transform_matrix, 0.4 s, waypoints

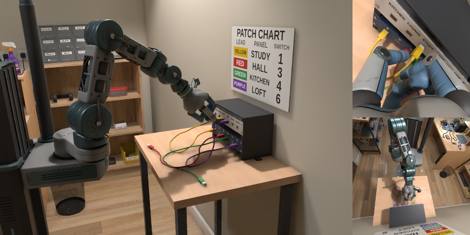R 602 14 976, 66 8 -74, 12 -99 0, 18, tips 0 -18 158, -15 0 129, 0 18 158, 23 0 97. Base. Camera 233 -1149 1372, 18 94 -30, 98 -20 -4
matrix: 0.738 0.121 0.664 0.602 0.090 -0.993 0.080 0.014 0.669 0.001 -0.743 0.976; gripper: 0.018; thumb: 0.000 -0.018 0.158; index: -0.015 0.000 0.129; middle: 0.000 0.018 0.158; ring: 0.023 0.000 0.097
base: 0.000 0.000 0.000

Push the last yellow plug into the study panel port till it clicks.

matrix: 0.739 0.121 0.663 0.603 0.091 -0.993 0.080 0.014 0.668 0.001 -0.744 0.976; gripper: 0.000; thumb: 0.000 -0.008 0.157; index: -0.018 0.000 0.127; middle: 0.000 0.007 0.157; ring: 0.024 0.000 0.098
